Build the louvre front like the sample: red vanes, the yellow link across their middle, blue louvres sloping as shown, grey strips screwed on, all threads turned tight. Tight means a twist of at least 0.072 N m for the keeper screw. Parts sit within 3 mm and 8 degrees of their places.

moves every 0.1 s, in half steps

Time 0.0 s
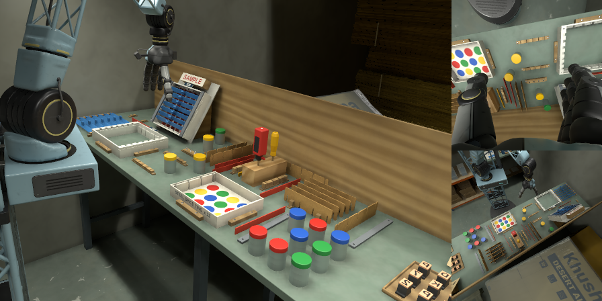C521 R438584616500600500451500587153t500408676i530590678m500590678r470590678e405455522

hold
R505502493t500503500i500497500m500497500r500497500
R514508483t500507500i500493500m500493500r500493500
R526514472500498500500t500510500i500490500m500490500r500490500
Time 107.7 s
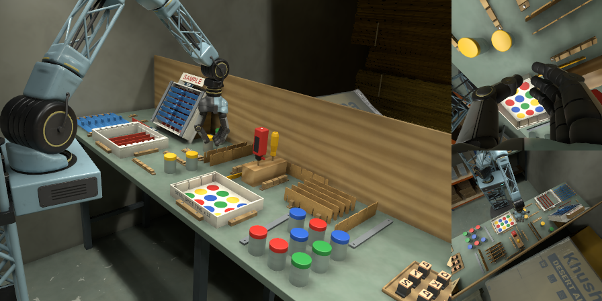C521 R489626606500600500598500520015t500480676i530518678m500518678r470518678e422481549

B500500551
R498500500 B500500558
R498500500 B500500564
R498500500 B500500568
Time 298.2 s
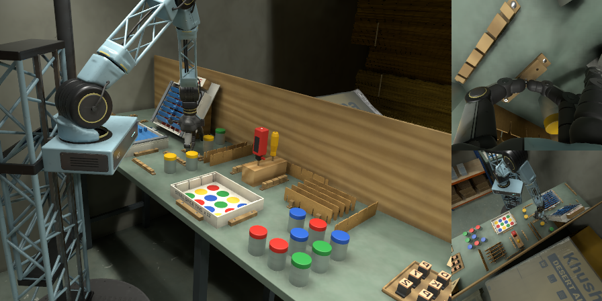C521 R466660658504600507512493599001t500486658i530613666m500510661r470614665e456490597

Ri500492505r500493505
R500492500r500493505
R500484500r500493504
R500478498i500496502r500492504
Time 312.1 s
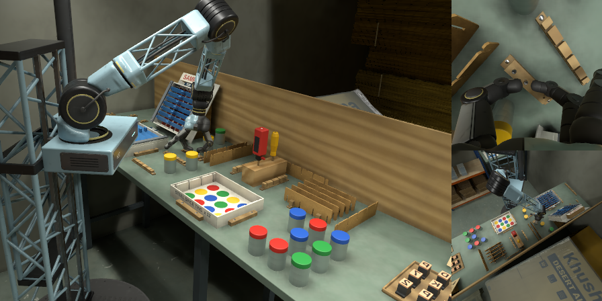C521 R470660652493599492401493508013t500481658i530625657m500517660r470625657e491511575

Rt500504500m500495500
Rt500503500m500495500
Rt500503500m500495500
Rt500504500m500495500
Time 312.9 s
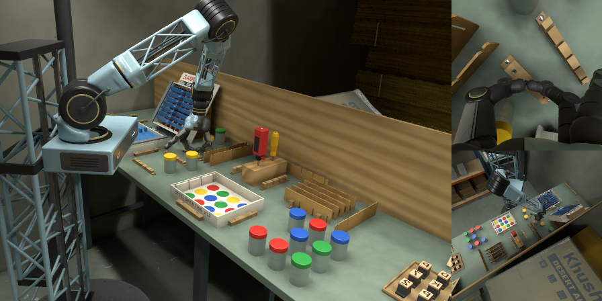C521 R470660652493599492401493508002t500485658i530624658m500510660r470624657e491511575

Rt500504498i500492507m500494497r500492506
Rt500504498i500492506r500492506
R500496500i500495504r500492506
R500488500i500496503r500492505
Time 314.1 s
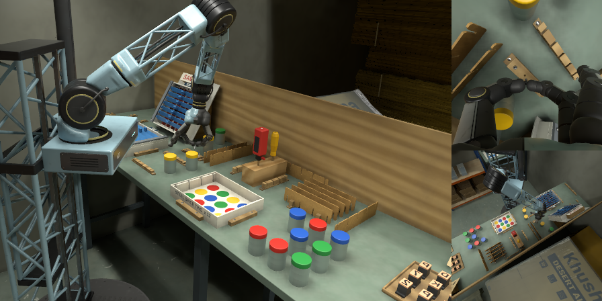C521 R470653652493599492401493508002t500485658i530603672m500510660r470600674e489506572

hold
R500486500
R500472500
R500452500
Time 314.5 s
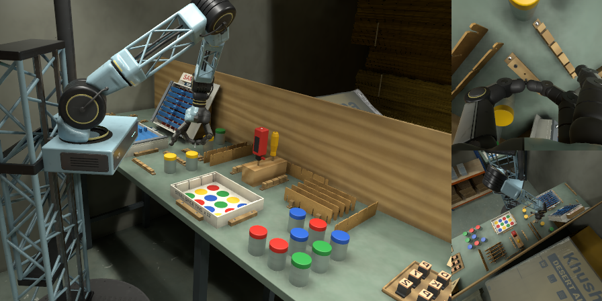C521 R470650652493599492401493508002t500485658i530601673m500510660r470600674e488504571

R494440503
R473436514498498500500
R448446529498496500500e477478510
R428468543500496500500
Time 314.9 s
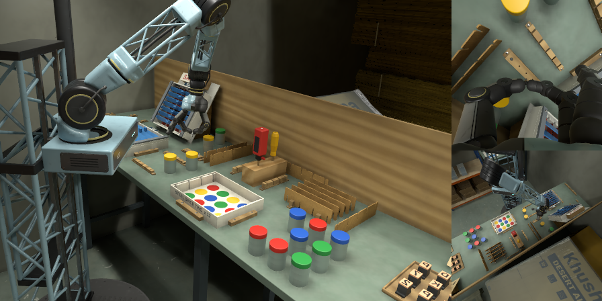C521 R464638655493599492400494506002t500485658i530601673m500510660r470600674e483498569

R418488550500496502500
R412498552500496500500
R412502552500496500500
R412500550500496500500
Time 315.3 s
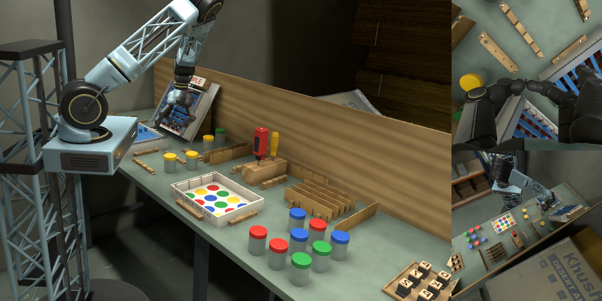C521 R446636666493599491400494504002t500485658i530601673m500510660r470600674e477498582

R418502546500496500500
R437518536500496500500
R460534524
R483536510502498502500e506526524
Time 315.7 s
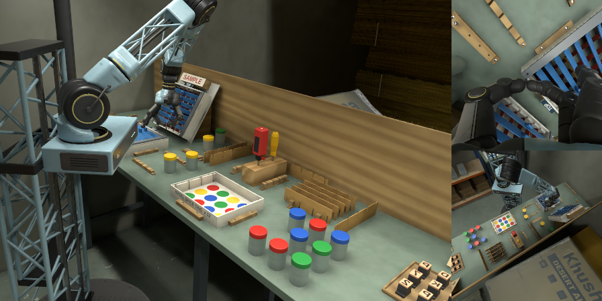C521 R433640674494599490400494501002t500485658i530601673m500510660r470600674e473502594

R496528502e511520511
R502514498e506508503
Re502502500
hold
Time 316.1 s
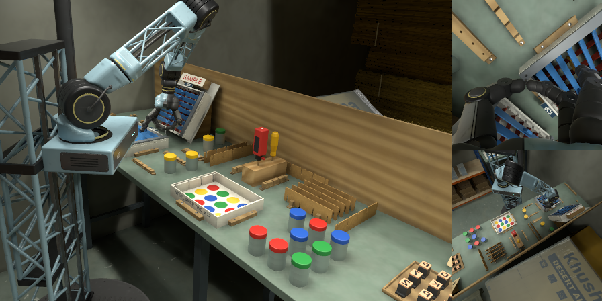C521 R432644674493599491400493500002t500485658i530601673m500510660r470600674e474504595

hold
hold
hold
R498504496
R497508494
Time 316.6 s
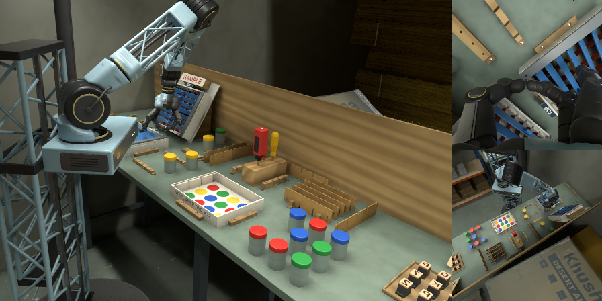C521 R432644674493599491400493500002t500485658i530601673m500510660r470600674e474504595

R499510494
R500510496
R500508498
R500506500
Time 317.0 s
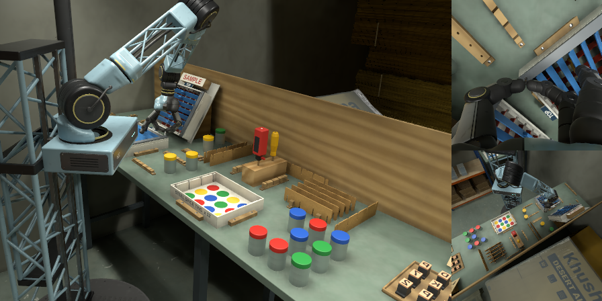C521 R432646673493599491400493500002t500485658i530601673m500510660r470600674e474505596

R500506500
R500508500
hold
hold
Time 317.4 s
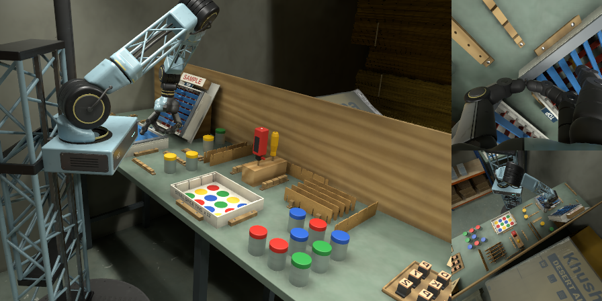C521 R432648673493599491400493500002t500485658i530601673m500510660r470600674e474506596

R500498498
hold
R500500500
R500504500
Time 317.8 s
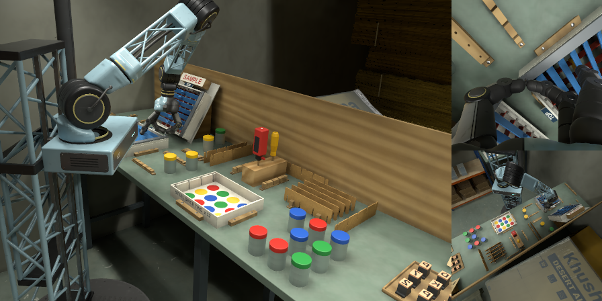C521 R432648673493599491400493500002t500485658i530601673m500510660r470600674e474506596

R498506500
hold
R500502500
hold
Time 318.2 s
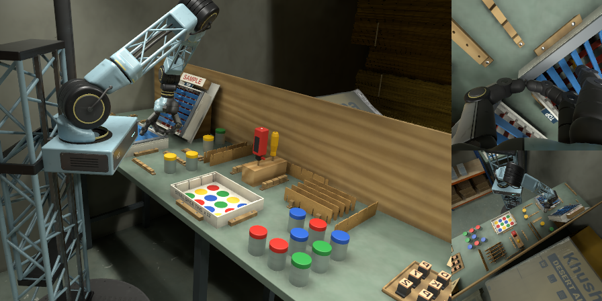C521 R432649673493599491400493500002t500485658i530601673m500510660r470600674e474506597

hold
Rt500503499m500496498
Rt500501499m500498499
Rt500499500m500501500
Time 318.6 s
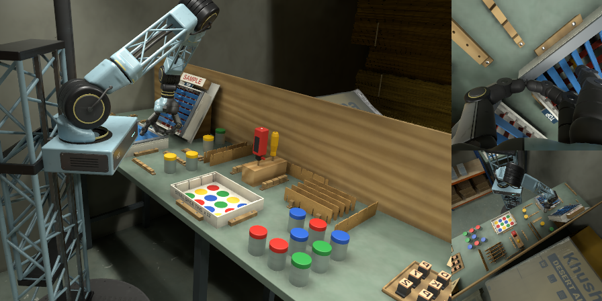C521 R432649673493599491400493500002t500485658i530601673m500510660r470600674e474506597

hold
Rt500498500m500502500
Rt500497500i500509495m500505500r500509495
Rt500494500i500514491m500508500r500516490
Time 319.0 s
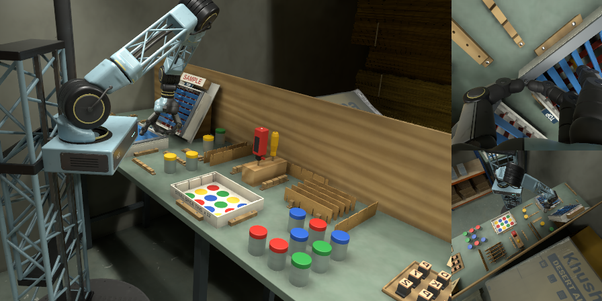C521 R432649673493599491400493500007t500483658i530605671m500513660r470605672e474506597

Rt500495500i500516490r500516489
Rt500497500i500513491r500515489
Ri500510492r500510492
Ri500507494r500507495
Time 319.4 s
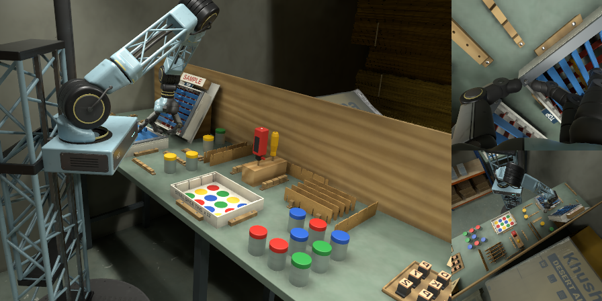C521 R432649673493599491400493500016t500479658i530621660m500518660r470622659e474506597

hold
R500498498r500502498
hold
R500498500
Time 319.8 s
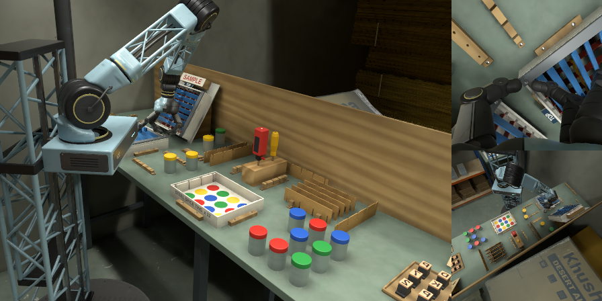C521 R432648673493599491400493500017t500479658i530624657m500518660r470624657e474506597

hold
hold
hold
R500484498
R502468498
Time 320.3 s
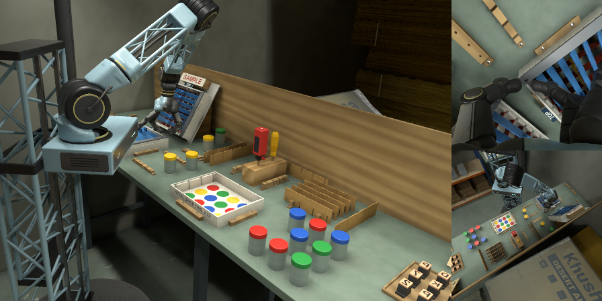C521 R432646673493599491400493500017t500479658i530624657m500518660r470625657e474506596

R515452489502496500500
R532446479502490502500
R563462460504480502500
R585486446504470502500e549498417
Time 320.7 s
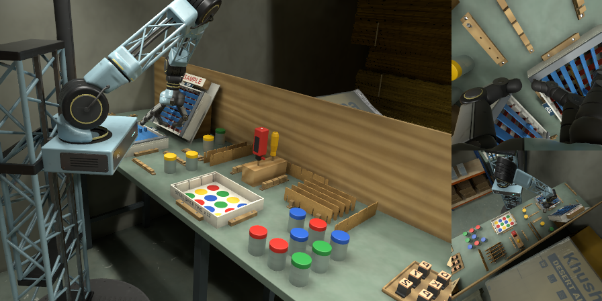C521 R441638667494600493401493489017t500479658i530624657m500519660r470625657e476500586

R597500439506466503500
R599502439506466503500
R597500437506468501500
R595504437506468501500
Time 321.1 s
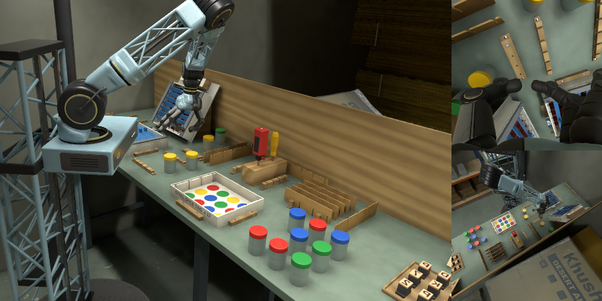C521 R462638654493600497407492464017t500479658i530624657m500519660r470625657e487501566

R591522443508470501500
R578542451506474499500e543536440
R547562470502484500500
R517572488
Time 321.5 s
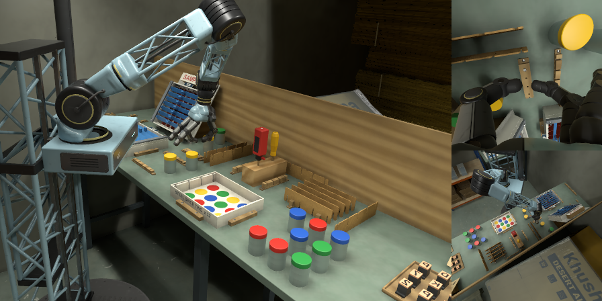C521 R475646646492600500414493450017t500479658i530624657m500519660r470625657e496508553

R500562500500500498500
R498540502
R500518500
hold
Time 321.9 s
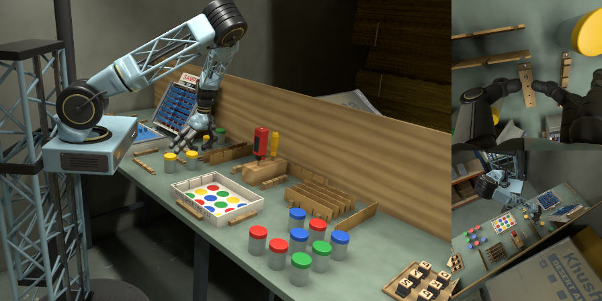C521 R476655646492600499414493450017t500479658i530624657m500519660r470625657e498513557

hold
hold
hold
R498508500
R496516498
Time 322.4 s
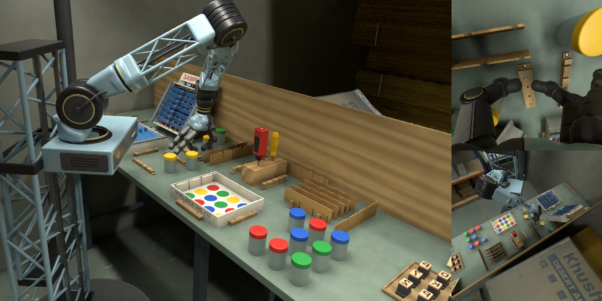C521 R475657646493600499414493450017t500479658i530624657m500519660r470625657e498513558

R496518500
R498516500
R500512500
R500510500
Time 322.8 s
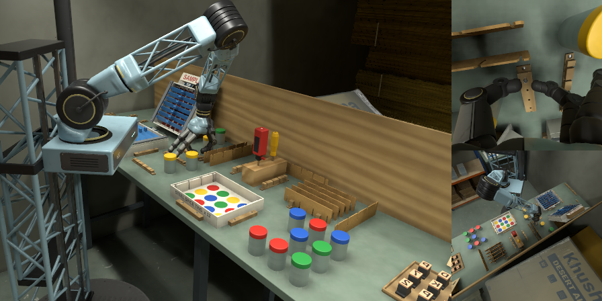C521 R475660646493600499414493450017t500479658i530624657m500519660r470625657e499515559

R500506500
hold
hold
R500500498500500502500
hold
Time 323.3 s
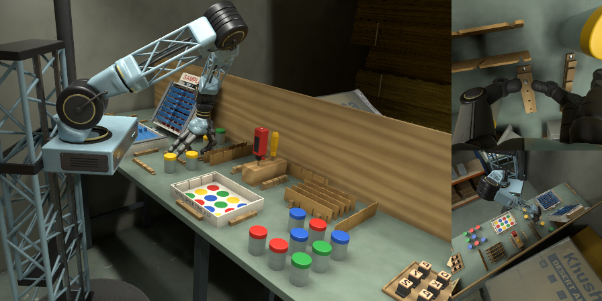C521 R475660646492600499414493450017t500479658i530624657m500519660r470625657e499516559

hold
R500498500t500502500m500498500
Rt500505500m500495500
Rt500505500m500495500
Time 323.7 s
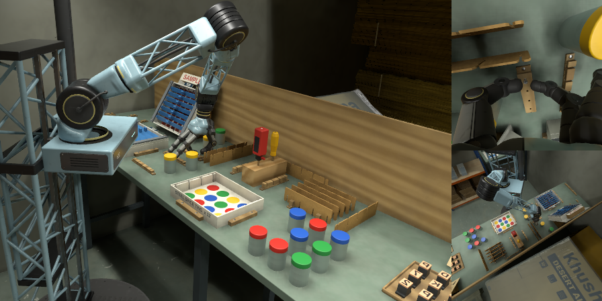C521 R475660646492600499414493450011t500481658i530624657m500516660r470625657e499516559

Rt500505500m500495500
Rt500504500m500495500
Rt500504500m500495500
Rt500504500m500495500
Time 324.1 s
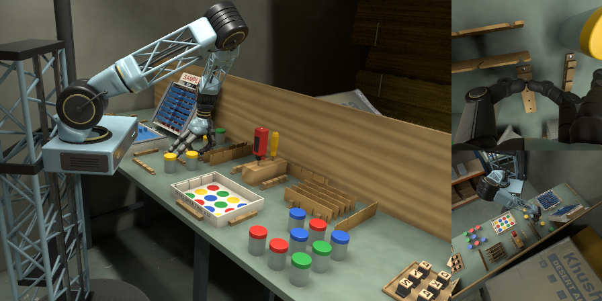C521 R475660646492600499414493450002t500486659i530624657m500511661r470625657e499516559

Rt500504500m500496500
Rt500501498i500499501m500497497r500499501
Rt500502497i500493506m500494495r500494505
Rr500493506
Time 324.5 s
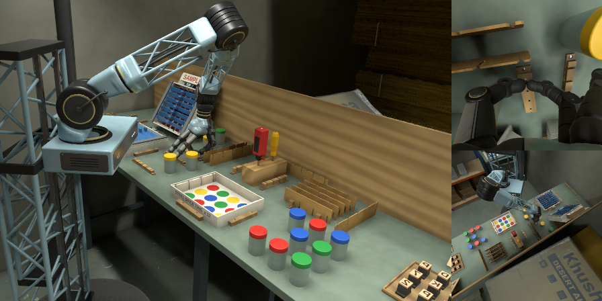C521 R475660646492600499414493450002t500485658i530621660m500510660r470622659e499516559

Rt500504498i500492506m500493497r500492506
Ri500492506m500494497r500492506
Ri500492506r500492506
Ri500492505r500492505
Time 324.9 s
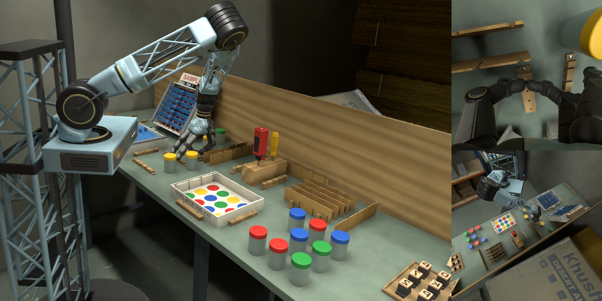C521 R475660646492600499414493450001t500485659i530613666m500510661r470613666e499516559

Ri500492505r500492505
R500492500i500493504r500492505
R500484500i500493504r500494504
R500478498i500494503r500494504
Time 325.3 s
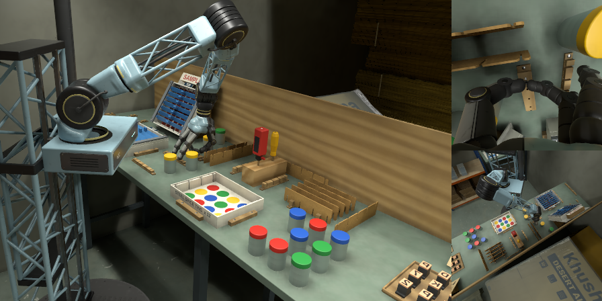C521 R475658646492600499414493450001t500486659i530603672m500510661r470604672e499515559

R498476498
R498474500
R500476502e497490488
R502484500e499496492
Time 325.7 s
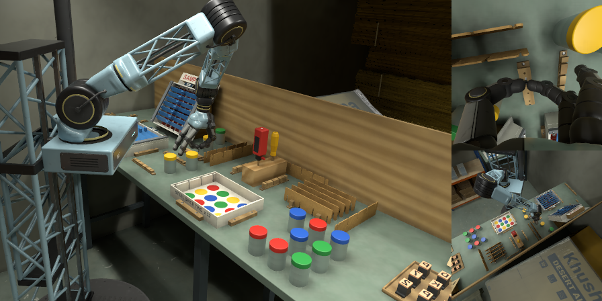C521 R475653646492600500414493450001t500486659i530600674m500510661r470600674e498512556

Re502498496
hold
hold
hold
hold
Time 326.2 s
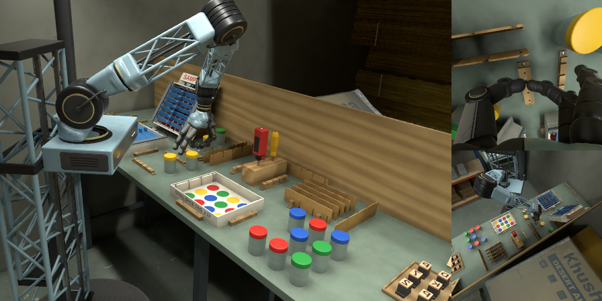C521 R475653646492600500414493450001t500486659i530600674m500510661r470600674e498512556

R500486500
R498468500
R496446498
R490432497500502500500
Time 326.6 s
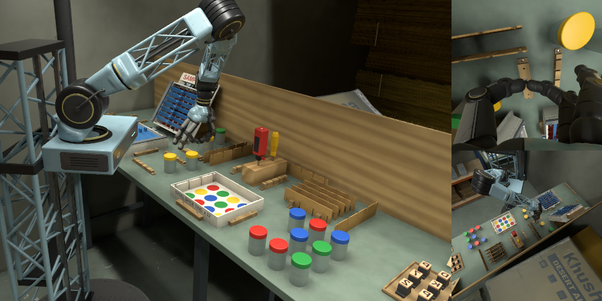C521 R474645646492600500414493450001t500486659i530600674m500510661r470600674e496508554

R459436496500506500500e470456483
R425452493500510500500e464454497
R403476491500514500500e459454516
R395492490500514500500e457458530
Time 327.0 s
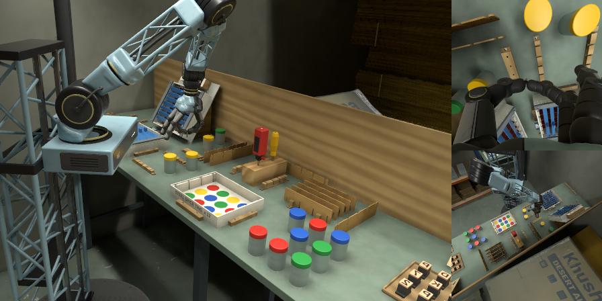C521 R458636644493600501410494458001t500486659i530600674m500510661r470600674e488498553

R390500488500514500500e457462538
R390500488500516502500e455464540
R390500488500516502500e454466542
R391500490500514502500
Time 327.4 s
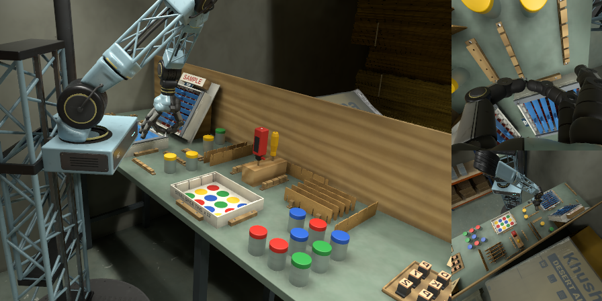C521 R435636641493600501405494468001t500486659i530600674m500510661r470600674e477489562

R391500490500514502500
R391500490500514502500
R390500488500514502500
R390500488500516502500
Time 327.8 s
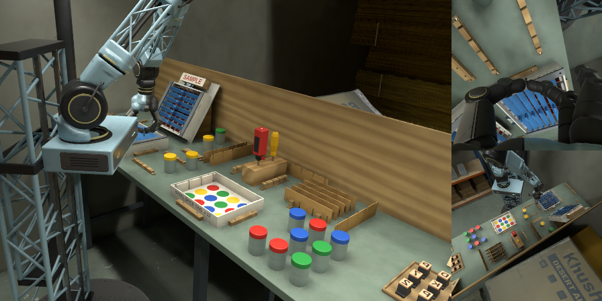C521 R412636639493600502402494479001t500486659i530600674m500510661r470600674e464482573

R390500488500516502500
R395502490500514502500
R417516492500510502500
R445530495500506502500
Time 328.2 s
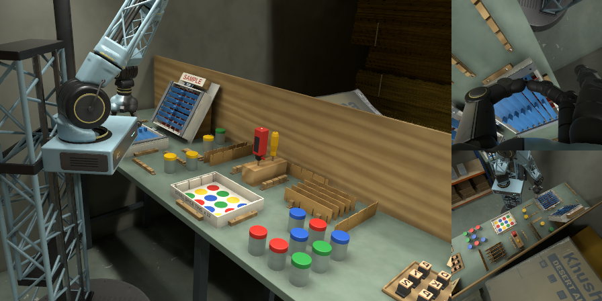C521 R392639637493600503401494488001t500486659i530600674m500510661r470600674e449477584

R472534499498504502500
R490530499
R500518498
hold
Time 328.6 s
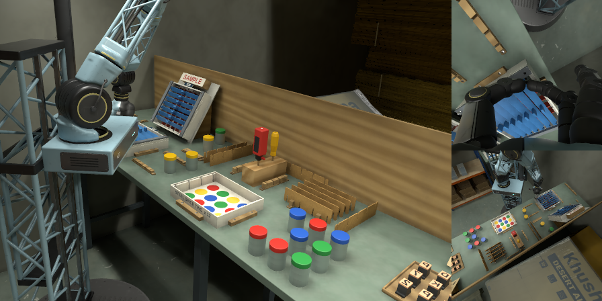C521 R390644637493600502401493490001t500486659i530600674m500510661r470600674e446480592

hold
R500498500
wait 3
R502504496
R503510494
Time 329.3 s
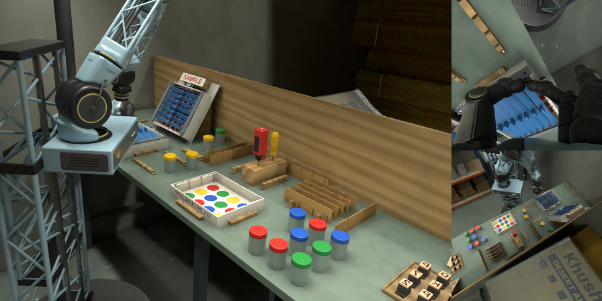C521 R390644637493600502401493490001t500486659i530600674m500510661r470600674e446480592

R501512494
R500510496
R500508498
R502506500
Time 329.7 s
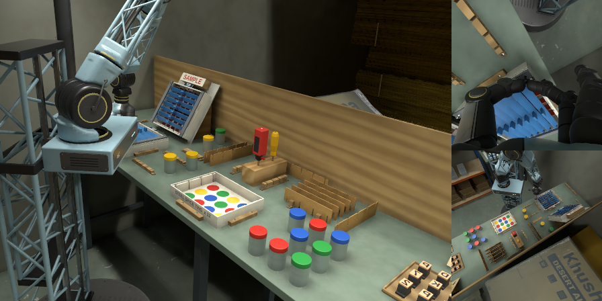C521 R390646636493600502401493490001t500486659i530600674m500510661r470600674e445481593

R502506500
R500506500e499504506
R500506498e498504504
Re500504504
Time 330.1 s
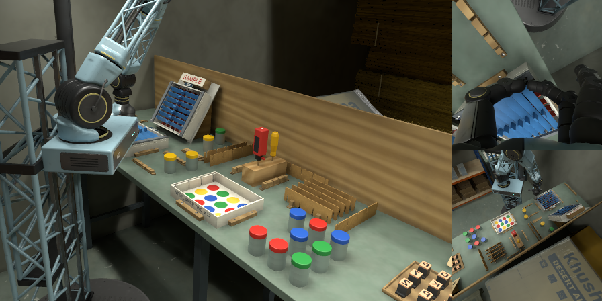C521 R391647636493600502401493490002t500486658i530600674m500510660r470600674e445481594

hold
R498504500
hold
R498498500
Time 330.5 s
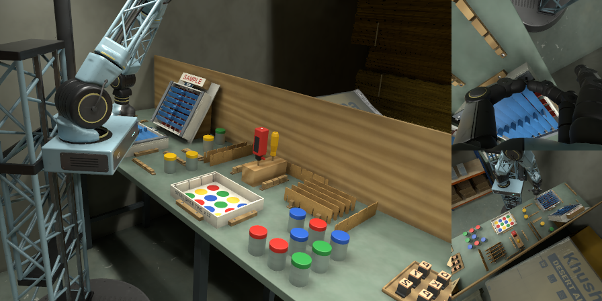C521 R391647636493600502401493490002t500486658i530600674m500510660r470600674e445481594

R498490500
R500484502
R500482504
R498488504
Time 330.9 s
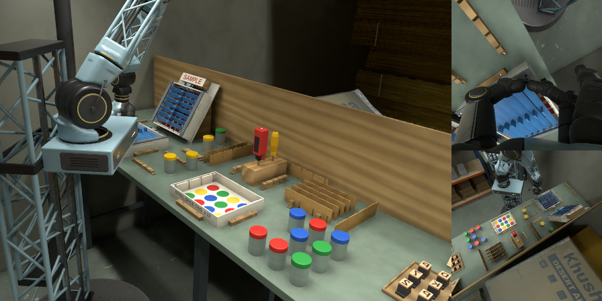C521 R391644636493600503401493490001t500486659i530600674m500510660r470600674e446480592

hold
hold
hold
hold
R502506496
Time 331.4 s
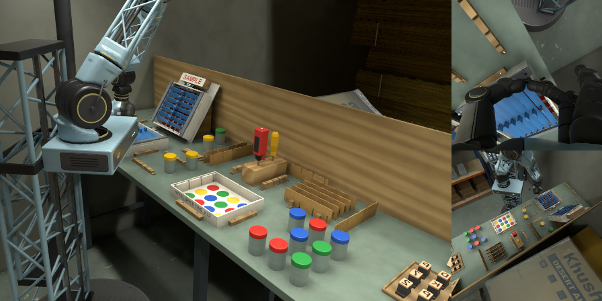C521 R390644637493600502401493490001t500486659i530600674m500510660r470600674e446480591

R503512492
R503512494
R500508498
R500504498
